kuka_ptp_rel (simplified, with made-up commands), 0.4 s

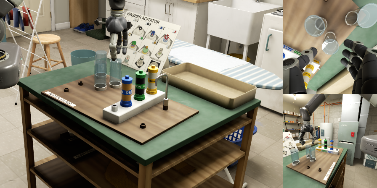R joints -27 42 13 86 -27 62 -43, 571 362 186, 0 1 -100, 37 93 1, 71, tips 0 -48 176, 30 45 178, 0 46 178, -30 45 178. Torso joints 880. Base. Camera 280 -1326 754, 22 88 -41, 97 -22 5

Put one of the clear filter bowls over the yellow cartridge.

PTP_REL {A1 -0.23, A2 2.31, A3 -0.27, A4 -0.42, A5 0.19, A6 -1.43, A7 0.99}
GRIP(70.8)
